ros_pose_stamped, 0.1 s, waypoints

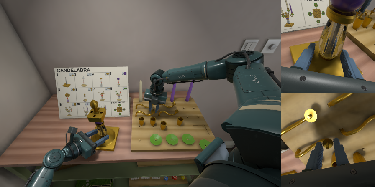R 465 -399 71, 3 4 -100, -76 -65 -5, 24. L 502 -107 44, 28 -90 -33, -96 -29 0, 54. Base. Head -35 37. Camera 99 -50 566, 65 -46 -61, -58 -81 0
right_pose: {position: {x: 0.4650, y: -0.3992, z: 0.0710}, orientation: {x: -0.908, y: 0.418, z: -0.008, w: 0.024}}
right_gripper: {position: 0.0237}
left_pose: {position: {x: 0.5017, y: -0.1067, z: 0.0441}, orientation: {x: 0.654, y: -0.486, z: 0.467, w: 0.344}}
left_gripper: {position: 0.0544}
base: {forward: 0.0000, left: 0.0000, turn_left: 0.000}
head: {pan: -0.619, tilt: 0.651}

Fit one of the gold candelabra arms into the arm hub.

right_pose: {position: {x: 0.4657, y: -0.3994, z: 0.0715}, orientation: {x: -0.908, y: 0.419, z: -0.004, w: 0.025}}
right_gripper: {position: 0.0000}
left_pose: {position: {x: 0.5012, y: -0.1062, z: 0.0384}, orientation: {x: 0.659, y: -0.489, z: 0.459, w: 0.341}}
left_gripper: {position: 0.0542}
base: {forward: -0.0003, left: 0.0002, turn_left: 0.000}
head: {pan: -0.610, tilt: 0.653}
